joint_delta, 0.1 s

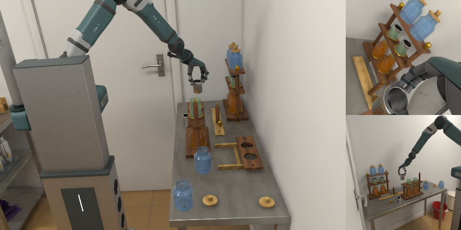R joints 57 37 106 0 0, 392 -493 290, 1 -1 -100, 53 -85 1, 47, tips 15 14 124, 24 77 126, 7 76 125. Torso joints 781. Base. Camera -1138 -473 847, 90 7 -43, 4 -100 -9

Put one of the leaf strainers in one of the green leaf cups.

R535448570487499485t501510499i499494499m500495499 B500500500
